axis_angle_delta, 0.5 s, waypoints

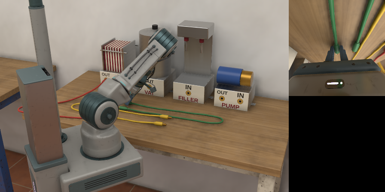R 378 459 18, -30 33 -89, -74 -67 0, 17. Base. Camera -342 -1185 898, 40 81 -43, 89 -46 -3

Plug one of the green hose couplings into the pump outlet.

position: 4.4 -3.9 7.8; rotation: -0.03 -0.01 -1.00 17.2; gripper: 0.0
base: 0.0 0.0 0.0
